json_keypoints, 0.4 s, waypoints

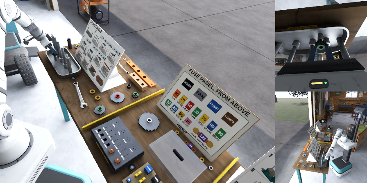R 718 248 81, 32 -27 -91, 64 77 0, 25. Base. Camera -120 -456 774, 70 8 -71, 24 -96 13
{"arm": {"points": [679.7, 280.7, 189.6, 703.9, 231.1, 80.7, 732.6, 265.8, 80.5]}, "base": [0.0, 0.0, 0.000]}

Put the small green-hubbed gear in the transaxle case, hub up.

{"arm": {"points": [679.0, 280.5, 174.7, 711.1, 240.4, 65.8, 724.1, 256.1, 65.8]}, "base": [0.2, 0.0, 0.000]}
